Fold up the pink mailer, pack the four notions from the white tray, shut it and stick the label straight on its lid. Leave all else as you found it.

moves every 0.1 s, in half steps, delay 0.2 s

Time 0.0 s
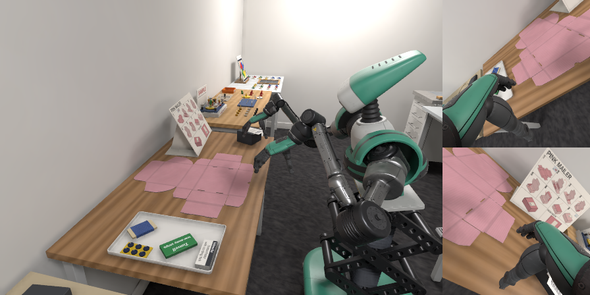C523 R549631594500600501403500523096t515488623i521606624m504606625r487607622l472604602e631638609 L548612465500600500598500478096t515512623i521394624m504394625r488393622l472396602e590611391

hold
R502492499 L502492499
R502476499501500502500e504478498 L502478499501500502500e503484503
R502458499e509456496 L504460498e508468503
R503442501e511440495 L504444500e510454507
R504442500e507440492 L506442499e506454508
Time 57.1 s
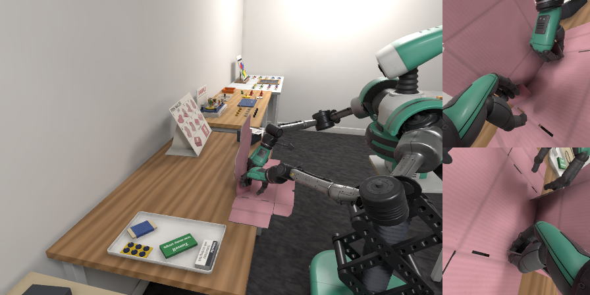C523 R547659544486592536448524418000t515534624i521545621m505545622r488546620l473548609e634608591 L535648493478594526559534427042t515482624i521425625m504424625r487424621l472422609e599594392

L539468503514504511500m501500500
L558498523519496513500
L565506529520492515500
L565508529521490517500e557570489
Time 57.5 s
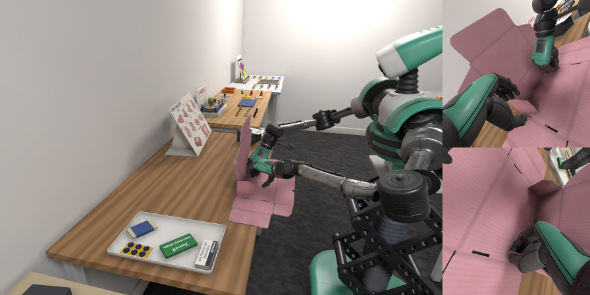C523 R547659544486592536448524418000t515534624i521545621m505545622r488546620l473548609e634608591 L543638491473589536550545426042t515482624i521425625m504424625r487424621l472422609e606588383

L565512529521488517500e563574497
L566514533522488518500e567580506
L572514535525486519500e582586514
L580518537527486520500e603600526
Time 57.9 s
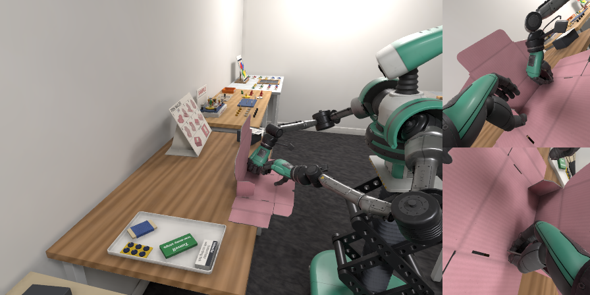C523 R547659544486592536448524418000t515534624i521545622m505546622r488546620l473548609e634608591 L555639496462581545549559435042t515482624i521425625m504424625r487424621l472422609e615599382

L580516537526486521500e631604542
L572518535523486520500e643594554
L564520532520486519500e626566555
L561532531519486517500e584542546
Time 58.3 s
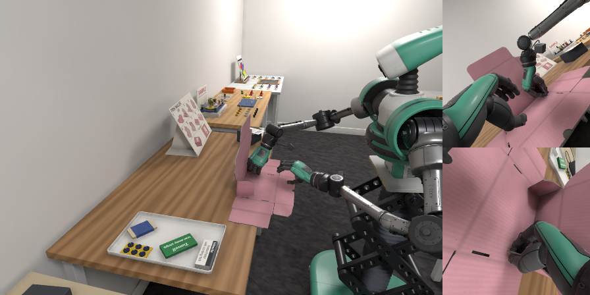C523 R547659544486592536448524418000t515534624i521545621m505545622r488546620l473548609e634608591 L573641504445563555543577454042t515482624i521425625m504424625r487424621l472422609e642622389

L557558531518488516500
L545582530517492512500
L513586523511498508500
L479570517
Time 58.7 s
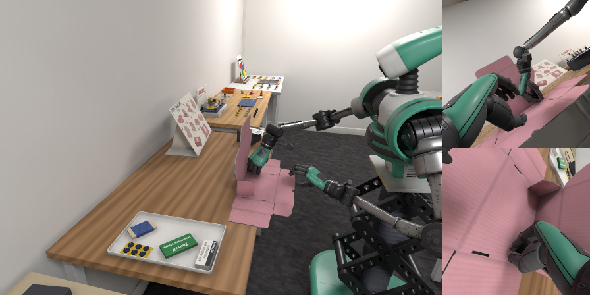C523 R547659544486592536448524418000t515534624i521545621m505545622r488546620l473548609e633608591 L585651510434549557537587468042t515482624i521425625m504424625r487424621l472422609e652629397

L454536515
L450500515496498497500
L461468512495494494500
L473452508491492491500e547510520
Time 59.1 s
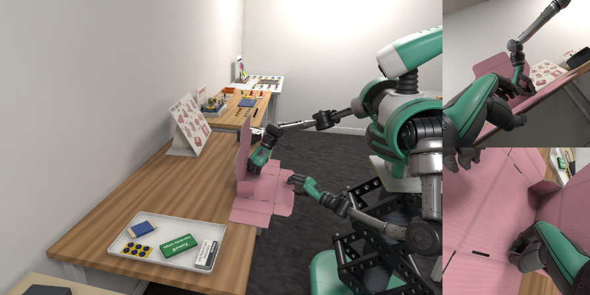C523 R547659544486592536448524418000t515533624i521545621m505545622r488546620l473548609e634608591 L581659513433547558535588470042t515482624i521425625m504424625r487424621l472422609e647631401

L475446508490488489500e566514533
L469446508490488489500t500496500
L459448511492488488500t499492499
L452456512492488488500t499489499
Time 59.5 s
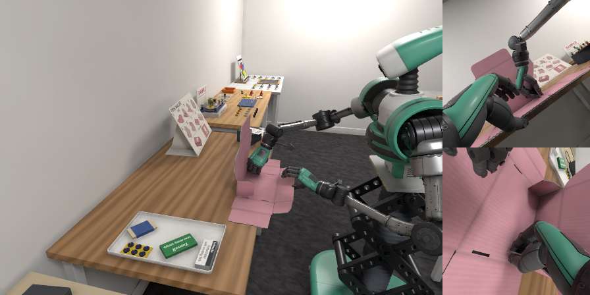C523 R547659544486592536448524418000t515534624i521545622m505546622r488546620l473548609e634608591 L575649514433555550544583467050t516489625i521425625m504424625r487424621l472422609e658634408

L446466517492488488500t498488499
L442476519490488489500t498487499
L439488520490488489500t498486499
L439498520491490486500t498486498
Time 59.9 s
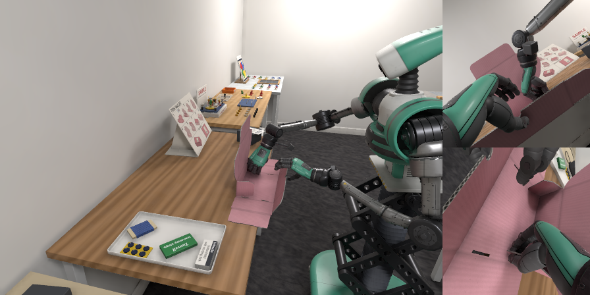C523 R547659544486592536448524418000t515534624i521545622m505545622r488546620l473548609e633608591 L566642517434563541554578467048t516487625i521425625m504424625r487424621l472422609e655638417

L439508520491492486500t498486498
L442516519491494486500t499487498
L450524515492496488500
L460524510494498492500t500493499
